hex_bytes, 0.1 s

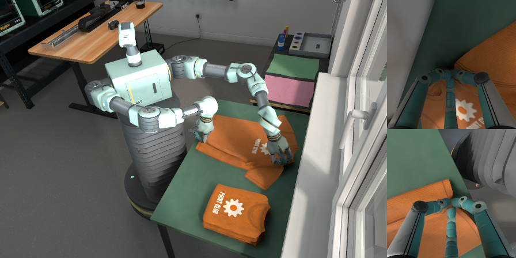R -46 1048 1042, -19 98 8, -12 -10 99, 3, tips 0 -10 144, 8 3 144, -8 5 144. L 323 1047 864, 31 94 -13, -77 17 -62, 0, tips 0 9 144, 6 -5 144, -5 -5 143. Base. Camera 1094, -6 68 73, 100 9 0

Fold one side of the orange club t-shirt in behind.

81C8097D5800800800F138008008008008008008008008007FE7F77D7800800800EE6800800800800800800800800800800800800
